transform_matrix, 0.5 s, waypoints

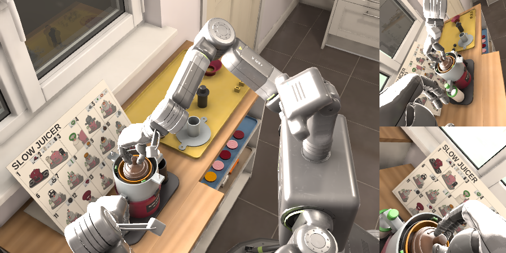R 507 -24 1034, 2 -1 -100, 99 -10 2, 9, tips 15 33 124, 23 57 126, 6 58 125, -10 43 56, -22 42 51. L 461 262 1153, 0 -1 -100, -20 98 -1, 32, tips 15 -23 124, 24 -70 125, 6 -70 125, -10 -40 66, -22 -39 59. Base. Camera 261 667 1957, 8 -67 -74, -99 -13 0
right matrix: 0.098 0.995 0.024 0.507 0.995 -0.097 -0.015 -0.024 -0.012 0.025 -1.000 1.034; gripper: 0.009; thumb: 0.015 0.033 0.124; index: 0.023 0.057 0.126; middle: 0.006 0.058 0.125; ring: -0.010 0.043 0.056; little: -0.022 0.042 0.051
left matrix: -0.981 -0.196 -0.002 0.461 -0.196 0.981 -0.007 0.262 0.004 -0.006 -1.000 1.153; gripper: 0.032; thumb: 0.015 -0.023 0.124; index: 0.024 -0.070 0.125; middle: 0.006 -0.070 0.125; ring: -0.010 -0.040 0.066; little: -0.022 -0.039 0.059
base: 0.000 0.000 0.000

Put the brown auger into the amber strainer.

right matrix: 0.098 0.995 0.024 0.506 0.995 -0.097 -0.014 -0.024 -0.012 0.026 -1.000 1.006; gripper: 0.000; thumb: 0.015 0.046 0.120; index: 0.022 0.051 0.123; middle: 0.006 0.051 0.122; ring: -0.010 0.044 0.055; little: -0.021 0.041 0.051
left matrix: -0.981 -0.196 -0.002 0.461 -0.196 0.981 -0.005 0.262 0.003 -0.005 -1.000 1.153; little: -0.021 -0.039 0.059
